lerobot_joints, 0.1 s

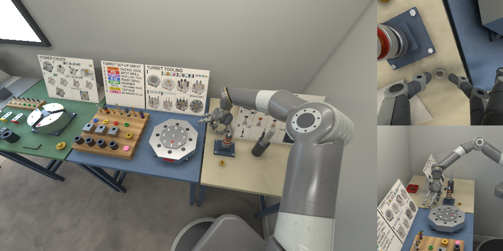R joints -23 55 38 80 -53 65 -51, 507 478 891, -1 4 -100, -19 98 4, 40, tips 0 -32 176, 30 125 157, 0 30 178, -30 124 157. Torso joints 773. Base. Head 46 52. Camera -8 211 1636, 43 44 -79, 72 -70 0
{"j1.pos": -22.7, "j2.pos": 55.4, "j3.pos": 37.9, "j4.pos": 79.9, "j5.pos": -53.1, "j6.pos": 65.2, "j7.pos": -50.6, "grip.pos": 26, "thumb_x.pos": 0.0, "thumb_y.pos": -32.5, "thumb_z.pos": 175.7, "index_x.pos": 30.3, "index_y.pos": 124.6, "index_z.pos": 157.0, "middle_x.pos": 0.0, "middle_y.pos": 30.4, "middle_z.pos": 178.2, "ring_x.pos": -30.3, "ring_y.pos": 124.5, "ring_z.pos": 156.8, "t1.pos": 773.4, "forward.pos": 0.0, "left.pos": 0.0, "turn_left.pos": 0.0, "pan.pos": 45.9, "tilt.pos": 52.0}

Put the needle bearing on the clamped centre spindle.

{"j1.pos": -22.8, "j2.pos": 55.8, "j3.pos": 37.8, "j4.pos": 79.9, "j5.pos": -53.2, "j6.pos": 64.6, "j7.pos": -50.3, "grip.pos": 22, "thumb_x.pos": 0.0, "thumb_y.pos": -27.5, "thumb_z.pos": 175.7, "index_x.pos": 30.3, "index_y.pos": 123.8, "index_z.pos": 157.6, "middle_x.pos": 0.0, "middle_y.pos": 25.4, "middle_z.pos": 178.2, "ring_x.pos": -30.3, "ring_y.pos": 124.7, "ring_z.pos": 156.6, "t1.pos": 773.3, "forward.pos": 0.0, "left.pos": 0.0, "turn_left.pos": 0.0, "pan.pos": 45.9, "tilt.pos": 52.0}
